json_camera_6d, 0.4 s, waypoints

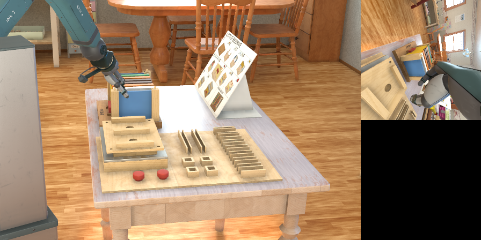R -186 -94 1842, 52 75 40, -17 -37 91, 16, tips 15 25 125, 15 69 126, 6 43 74. Base. Camera 804, 2 -93 -37
{"arm": {"position": [-0.186, -0.094, 1.842], "rotation": [-0.836, 0.545, 0.061, -0.174, -0.369, 0.913], "gripper": 0.016, "thumb": [0.015, 0.025, 0.125], "index": [0.015, 0.069, 0.126], "middle": [0.006, 0.043, 0.074]}, "base": [0.000, 0.000, 0.000]}

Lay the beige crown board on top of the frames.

{"arm": {"position": [-0.186, -0.094, 1.842], "rotation": [-0.833, 0.550, 0.061, -0.176, -0.367, 0.913], "gripper": 0.016, "thumb": [0.015, 0.025, 0.124], "index": [0.015, 0.069, 0.126], "middle": [0.006, 0.044, 0.075]}, "base": [-0.045, 0.000, 0.017]}
